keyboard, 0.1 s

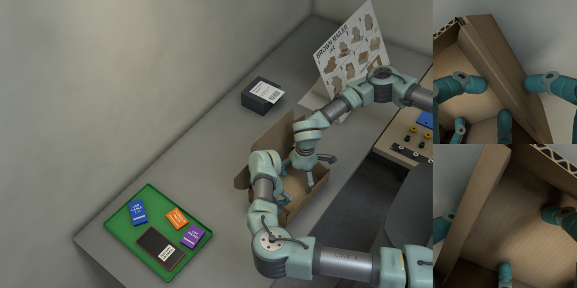R 199 1190 814, 1 100 1, -70 2 -72, 92, tips 0 -54 147, 47 27 146, -47 28 146. L 83 1160 697, 9 99 9, -69 13 -71, 45, tips 0 32 137, 25 -15 137, -25 -15 136. Base. Camera 1208, -6 77 63, 100 8 0

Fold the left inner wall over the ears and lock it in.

R> x3 L> a2 f3 s1 k1 j1 x8 thumb 0 -2 0 index -1 1 0 middle 2 0 -1
